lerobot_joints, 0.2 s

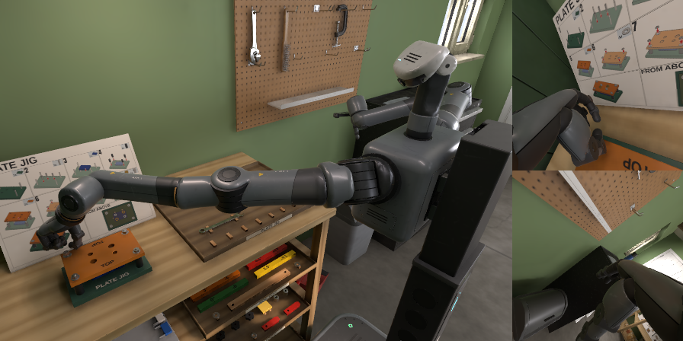R joints 44 104 -57 133 43 -98 105, 474 -469 141, -5 -36 -93, 49 -82 29, 96, tips 17 -13 122, 29 106 123, 6 107 125, -18 107 121. L joints 60 66 -49 20 78 -51 7, 595 763 74, 1 -1 -100, -76 -64 0, 3, tips 18 -33 107, 25 -61 109, 6 -44 74, -13 -40 66. Torso joints 629. Base. Camera -228 827 687, 64 -59 -49, -67 -74 1
{"right_j1.pos": 44.2, "right_j2.pos": 103.9, "right_j3.pos": -57.0, "right_j4.pos": 133.0, "right_j5.pos": 43.4, "right_j6.pos": -97.8, "right_j7.pos": 105.1, "right_grip.pos": 100, "right_thumb_x.pos": 16.9, "right_thumb_y.pos": -12.8, "right_thumb_z.pos": 121.9, "right_index_x.pos": 29.1, "right_index_y.pos": 106.0, "right_index_z.pos": 123.5, "right_middle_x.pos": 5.6, "right_middle_y.pos": 107.0, "right_middle_z.pos": 124.6, "right_ring_x.pos": -18.0, "right_ring_y.pos": 106.8, "right_ring_z.pos": 121.1, "left_j1.pos": 60.4, "left_j2.pos": 66.3, "left_j3.pos": -48.9, "left_j4.pos": 20.3, "left_j5.pos": 78.0, "left_j6.pos": -51.3, "left_j7.pos": 6.5, "left_grip.pos": 3, "left_thumb_x.pos": 17.9, "left_thumb_y.pos": -32.8, "left_thumb_z.pos": 106.9, "left_index_x.pos": 25.2, "left_index_y.pos": -61.3, "left_index_z.pos": 109.0, "left_middle_x.pos": 5.6, "left_middle_y.pos": -43.8, "left_middle_z.pos": 74.4, "left_ring_x.pos": -13.1, "left_ring_y.pos": -40.5, "left_ring_z.pos": 66.4, "t1.pos": 629.2, "forward.pos": 0.0, "left.pos": 0.0, "turn_left.pos": 0.0}

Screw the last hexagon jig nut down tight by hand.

{"right_j1.pos": 44.3, "right_j2.pos": 103.7, "right_j3.pos": -57.0, "right_j4.pos": 132.9, "right_j5.pos": 43.3, "right_j6.pos": -98.0, "right_j7.pos": 105.1, "right_grip.pos": 100, "right_thumb_x.pos": 16.8, "right_thumb_y.pos": -12.7, "right_thumb_z.pos": 121.9, "right_index_x.pos": 29.1, "right_index_y.pos": 105.9, "right_index_z.pos": 123.5, "right_middle_x.pos": 5.6, "right_middle_y.pos": 107.0, "right_middle_z.pos": 124.6, "right_ring_x.pos": -18.0, "right_ring_y.pos": 106.8, "right_ring_z.pos": 121.1, "left_j1.pos": 60.8, "left_j2.pos": 66.7, "left_j3.pos": -51.8, "left_j4.pos": 20.4, "left_j5.pos": 80.4, "left_j6.pos": -50.9, "left_j7.pos": 6.5, "left_grip.pos": 5, "left_thumb_x.pos": 17.8, "left_thumb_y.pos": -31.8, "left_thumb_z.pos": 107.1, "left_index_x.pos": 25.0, "left_index_y.pos": -61.1, "left_index_z.pos": 109.0, "left_middle_x.pos": 5.6, "left_middle_y.pos": -43.8, "left_middle_z.pos": 74.5, "left_ring_x.pos": -13.3, "left_ring_y.pos": -40.4, "left_ring_z.pos": 65.7, "t1.pos": 629.5, "forward.pos": -0.1, "left.pos": 0.0, "turn_left.pos": 0.0}
